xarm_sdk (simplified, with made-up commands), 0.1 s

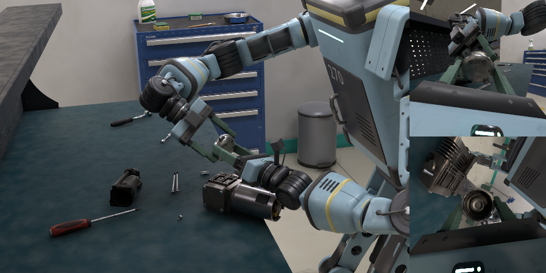R 430 30 168, -71 35 -62, -71 -37 60, 70. L 419 39 162, 62 -74 28, -69 -68 -26, 71. Base. Camera 655 1385 697, -13 -93 -34, -99 15 -5
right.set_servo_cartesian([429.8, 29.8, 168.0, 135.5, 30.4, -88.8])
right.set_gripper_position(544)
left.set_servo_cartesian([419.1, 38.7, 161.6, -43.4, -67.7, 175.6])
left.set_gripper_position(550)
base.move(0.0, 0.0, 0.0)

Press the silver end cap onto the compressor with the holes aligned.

right.set_servo_cartesian([429.7, 29.8, 168.0, 135.4, 30.2, -88.9])
right.set_gripper_position(470)
left.set_servo_cartesian([419.1, 38.7, 162.5, -43.7, -67.4, 175.9])
left.set_gripper_position(475)
base.move(0.0, -0.1, 0.0)
